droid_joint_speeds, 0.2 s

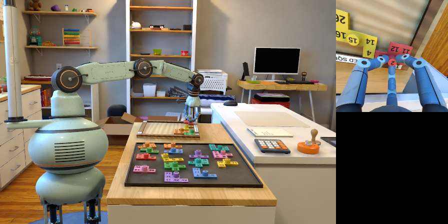R joints 77 76 28 19 74 -49, 158 -696 769, 15 1 -99, 83 -55 11, 16, tips 0 -16 146, 15 9 146, -13 7 146. Torso joints 191. Base. Camera -1521 -6 1197, 93 -30 -21, -30 -95 2

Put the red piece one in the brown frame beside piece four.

[-0.01, 0.08, -0.08, 0.00, 0.00, 0.03, 0.99, 0.000, 0.000, 0.000, 0.000, 0.000, 0.000, 0.000, 0.000, 0.000, 0.000, 0.000, 0.000, 0.00]
